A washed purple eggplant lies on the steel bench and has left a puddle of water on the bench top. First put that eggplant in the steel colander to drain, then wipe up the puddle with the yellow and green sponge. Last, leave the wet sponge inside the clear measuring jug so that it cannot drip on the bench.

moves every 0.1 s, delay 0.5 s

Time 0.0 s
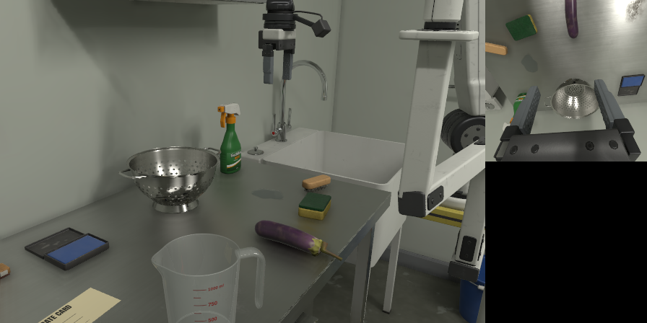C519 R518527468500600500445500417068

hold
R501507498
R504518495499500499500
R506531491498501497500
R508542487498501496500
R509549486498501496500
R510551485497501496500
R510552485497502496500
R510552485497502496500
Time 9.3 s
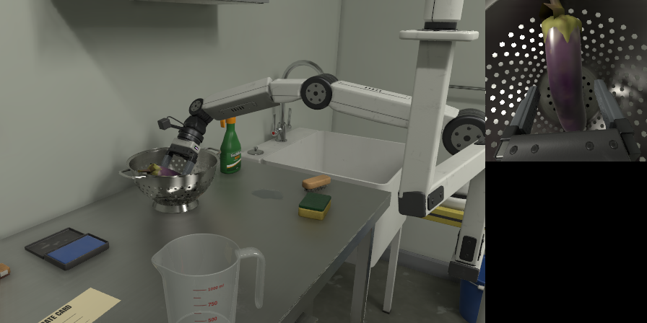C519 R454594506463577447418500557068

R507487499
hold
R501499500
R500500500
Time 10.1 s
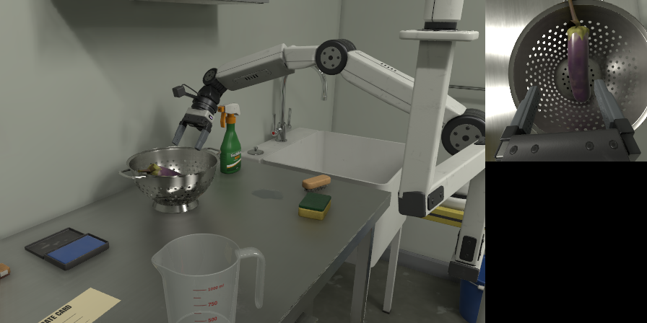C519 R463575510463577448418500557068

R521481498499498501500
R534489497499497501500
R544499496499497501500
R548509495499496500500
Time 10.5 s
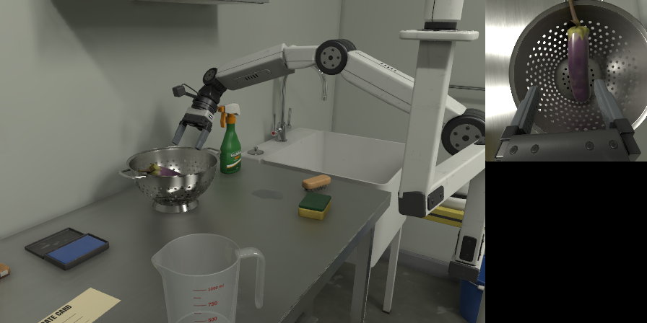C519 R463575510463577447418500557068

R551514494499496500500
R551515495498497500500
R551514495498497501500
R551514494499497500500
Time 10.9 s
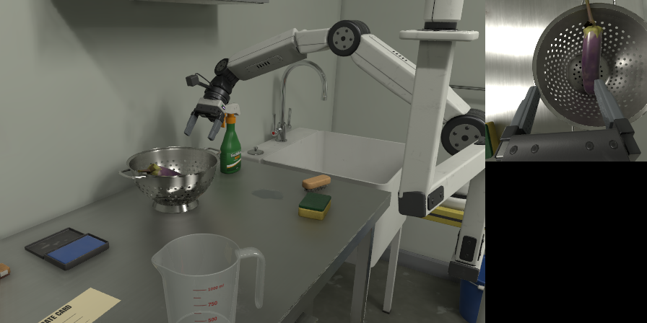C519 R474568509464576445416500555068

R551515495499496500500
R551515495499496500500
R551515495499497500500
R551514495499497500500
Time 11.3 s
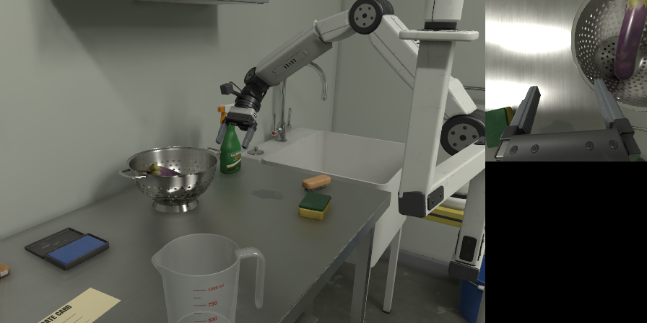C519 R498575506466574442414500550068

R551514495499497500500
R551515495499496500500
R547519495498496500500
R541522496
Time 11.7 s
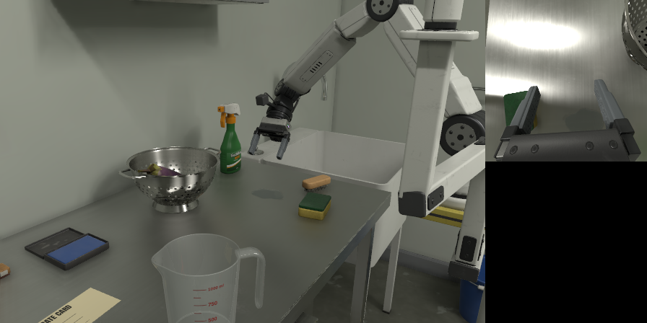C519 R517580504468573439412500547068

R528523497499498500500
R515521498
R505514499500499500500
R501506500
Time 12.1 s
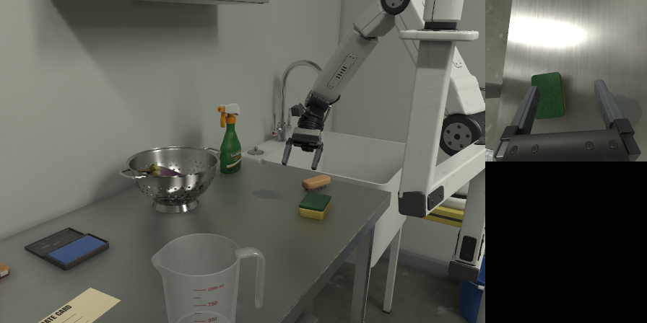C519 R538587501470572437409500542068

hold
hold
R499508500
R499517499
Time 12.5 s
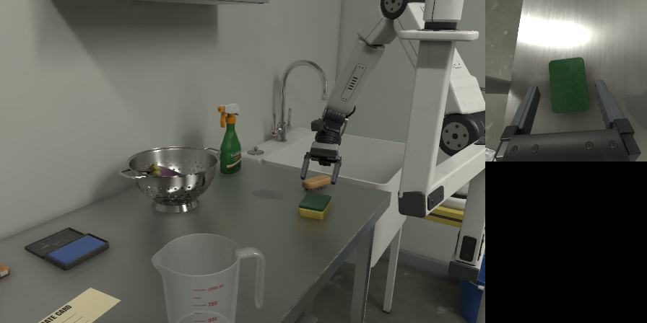C519 R548596500472570435408500540068

R499522498
R498522498
R498519497
R499517497
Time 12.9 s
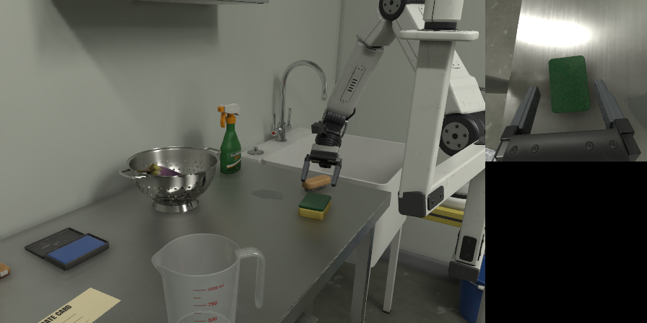C519 R548597500472571435408500540068

R499515498
R499512498
R499507499
R500503499
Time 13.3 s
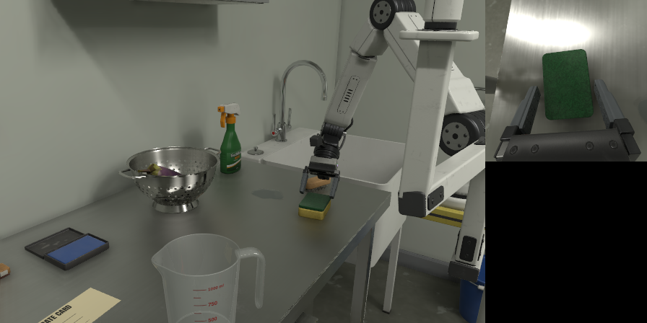C519 R548605499472571435408500540068

hold
R500500500500500500476
hold
hold
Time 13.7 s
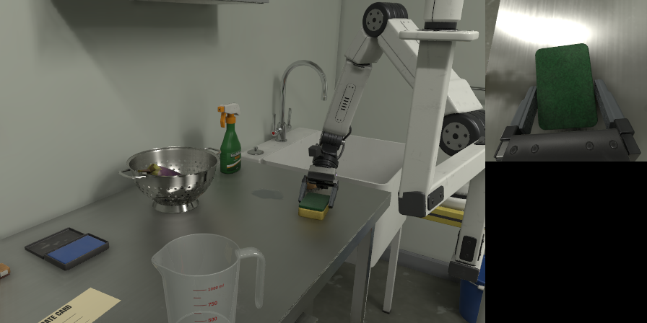C519 R547611498472571435408500540068

R501500500500500500493
hold
hold
hold
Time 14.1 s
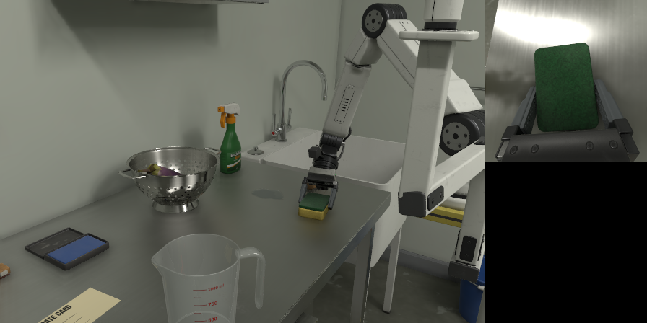C519 R547612498472571435408500540056

hold
hold
hold
R500488500
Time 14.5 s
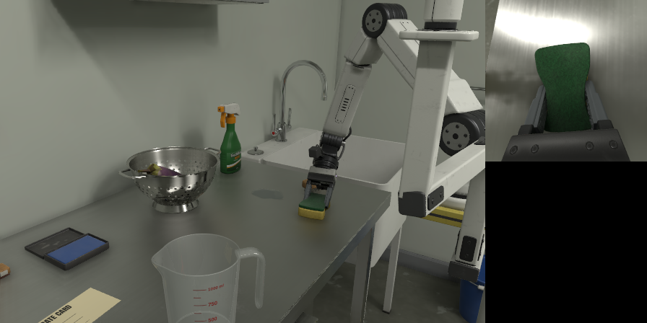C519 R547611498472571435408500540043

R500475501500499500500
R496464505500497500500
R491461512500495500500
R481474525500493500500
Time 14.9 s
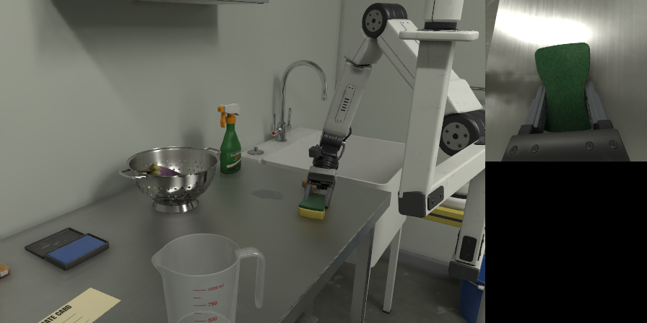C519 R547611498472571435408500540043

R473492536500491500500
R469504541500490500500
R469508542500490500500
R471513539500491500500
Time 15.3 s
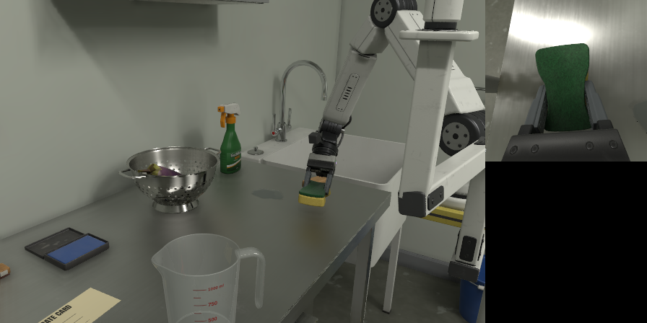C519 R546598501474571434407500536043

R475518533500492500500
R484521521
R493521509500498501500
R498513502
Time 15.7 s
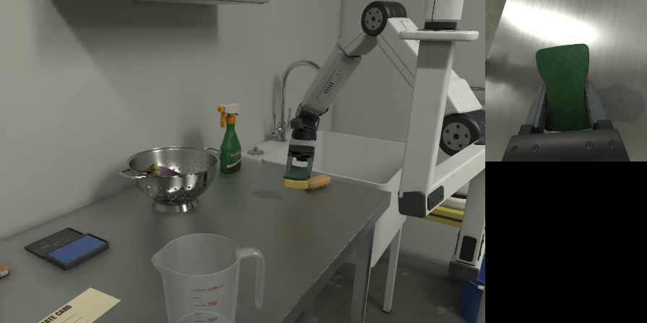C519 R534597517484571431403500523043

hold
hold
hold
R500509501
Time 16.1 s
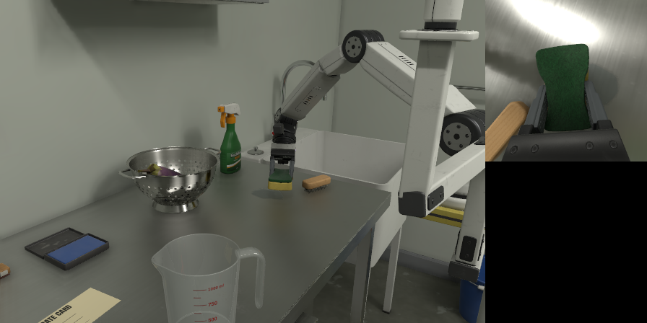C519 R527604527489571430401500516043

R498517501
R492516501
R485509502
R480505503
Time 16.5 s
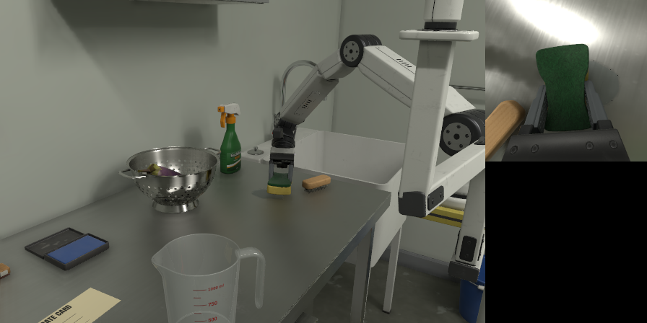C519 R527607527489570430401500515043

R477503503
R475502502
R477502501
R484502496
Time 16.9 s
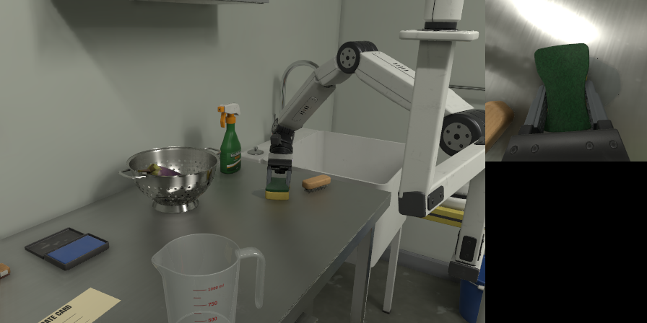C519 R524612527489570430401500515043

R494502492
R508502492
R519501493
R524501495
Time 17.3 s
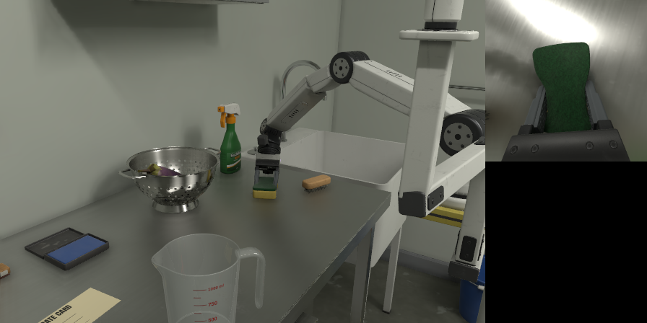C519 R515612529489570430401500515043

R525501496
R523502496
R520502497
R513501498
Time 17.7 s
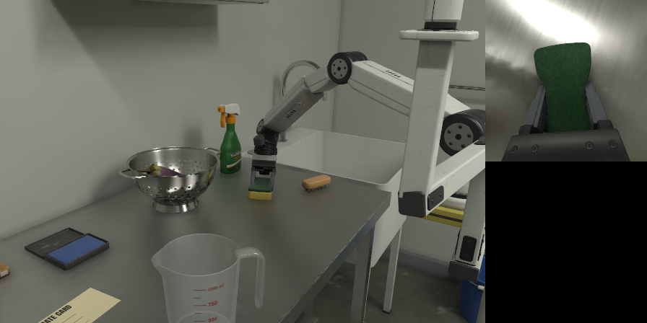C519 R515612527489571430401499515043

hold
hold
hold
R500491495501500499500
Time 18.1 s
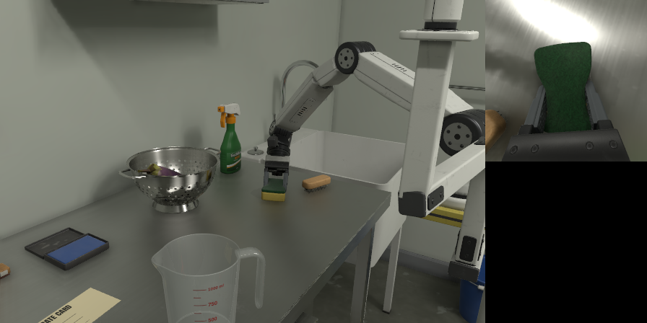C519 R525612525488570430401499516043

R499479491503501499500
R496465486504502499500
R494457482505502499500
R492457475507502499500
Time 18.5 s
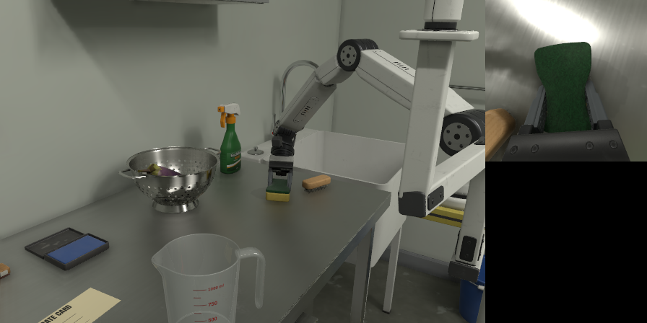C519 R526612525488571430401499516043

R490461467508503498500
R488469461508504498500
R487476456508504498500
R486483453508504498500
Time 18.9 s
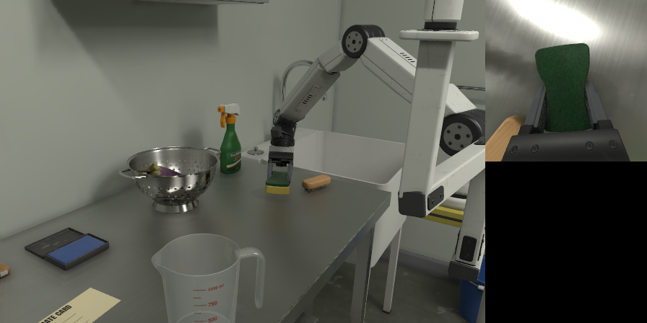C519 R525602520488574433402500517043

R486487452508504498500
R485489451508503498500
R485489451509503498500
R486489451509504498500
